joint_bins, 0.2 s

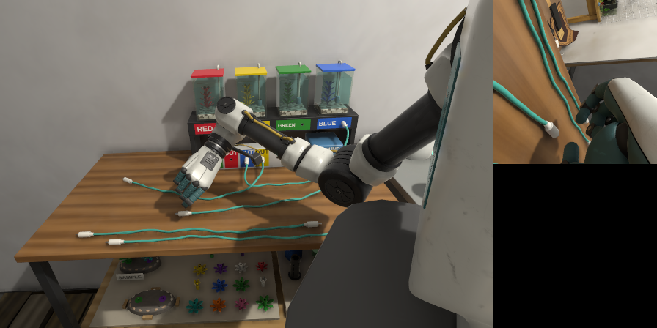R joints 30 16 84 70 -95 -118, 551 -177 40, 54 34 -77, -45 89 8, 13, tips 17 27 106, 17 67 107, 6 44 74, -10 40 66, -22 39 59. Torso joints 337. Base. Camera 94 254 466, 47 -74 -48, -85 -52 -4

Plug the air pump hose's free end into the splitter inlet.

136 123 114 123 116 101 35 128 128 128 128 128 128 128 128 128 128 128 128 128 128 128 128 128 128 128
